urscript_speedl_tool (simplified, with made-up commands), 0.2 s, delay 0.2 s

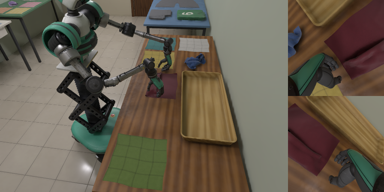R 35 827 982, -37 93 5, 92 37 -15, 50, tips 15 15 124, 21 79 125, 4 80 125, -13 79 122, -28 82 109. L 107 865 1316, -65 75 11, -74 -66 12, 26, tips 15 -27 124, 21 -67 125, 4 -67 125, -13 -68 121, -28 -70 109. Base. Camera 1680, -2 66 75, 100 3 0

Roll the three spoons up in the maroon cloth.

right: speedl(in_tool([0.029, -0.029, 0.002, -0.11, -0.01, 0.00]), a=5)
right: rq_move(112)
right: set_thumb([0.000, -0.007, 0.000])
right: set_index([0.000, 0.015, 0.000])
right: set_middle([0.000, 0.006, 0.000])
right: set_ring([0.000, 0.000, 0.000])
right: set_little([0.000, 0.015, 0.000])
left: speedl(in_tool([-0.042, 0.044, 0.006, 0.30, 0.01, 0.01]), a=5)
left: rq_move(169)
left: set_thumb([0.002, 0.009, 0.000])
left: set_index([-0.002, -0.004, 0.000])
left: set_middle([0.000, -0.008, -0.003])
left: set_ring([0.000, -0.005, 0.003])
left: set_little([0.000, -0.007, 0.000])
set_base([0.000, 0.000, 0.00])
